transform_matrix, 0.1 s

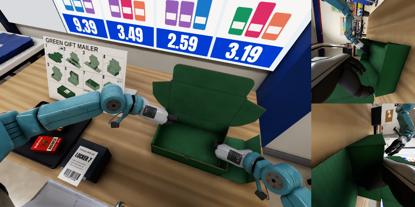R 473 -135 21, 69 4 -73, -1 100 5, 0, tips 15 41 124, 20 54 125, 4 53 124. L 473 103 120, 63 -19 -76, 17 98 -10, 47, tips 15 -13 124, 21 -76 125, 4 -75 125. Base. Head 19 50. Camera 145 26 595, 61 21 -77, 33 -94 0
right matrix: -0.727 -0.009 0.687 0.473 0.028 0.999 0.043 -0.135 -0.686 0.051 -0.725 0.021; gripper: 0.000; thumb: 0.015 0.041 0.124; index: 0.020 0.054 0.125; middle: 0.004 0.053 0.124
left matrix: -0.760 0.173 0.626 0.473 0.070 0.980 -0.185 0.103 -0.646 -0.097 -0.757 0.120; gripper: 0.047; thumb: 0.015 -0.013 0.124; index: 0.021 -0.076 0.125; middle: 0.004 -0.075 0.125
base: 0.000 0.000 0.000
head: 0.337 0.874

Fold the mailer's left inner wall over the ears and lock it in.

right matrix: -0.718 -0.012 0.696 0.474 0.026 0.999 0.044 -0.137 -0.696 0.049 -0.717 0.017; thumb: 0.018 0.065 0.114; index: 0.020 0.034 0.116; middle: 0.004 0.047 0.121
left matrix: -0.833 0.110 0.543 0.470 0.037 0.989 -0.143 0.089 -0.553 -0.099 -0.828 0.135; gripper: 0.043; thumb: 0.015 -0.018 0.124; middle: 0.004 -0.075 0.126
head: 0.340 0.874
